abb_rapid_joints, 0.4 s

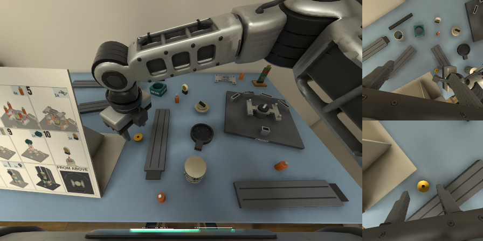R joints 103 -5 -98 96 95 -71 41, 335 143 63, 10 17 -98, 86 -50 0, 54. L joints 135 38 -98 75 121 -102 -3, 464 197 361, 18 -18 -97, -71 -70 0, 110. Torso joints 296. Base. Head 0 50. Camera 117 0 365, 64 0 -77, 0 -100 0
T_ROB_R: MoveAbsJ [103.3,-4.9,-98.0,95.9,94.6,-70.9,41.1], vmax, fine, tool0;
T_ROB_R: g_MoveTo 54.1;
T_ROB_L: MoveAbsJ [134.8,37.9,-98.4,75.0,121.3,-102.3,-3.1], vmax, fine, tool0;
T_ROB_L: g_MoveTo 110.0;
Set_torso [295.9];
Set_base [0.0,0.0,0.0];
Set_head [0.0,49.9];

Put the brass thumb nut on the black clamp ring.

T_ROB_R: MoveAbsJ [101.2,-5.1,-99.9,96.1,92.1,-68.9,41.8], vmax, fine, tool0;
Set_base [-0.2,0.0,0.0];
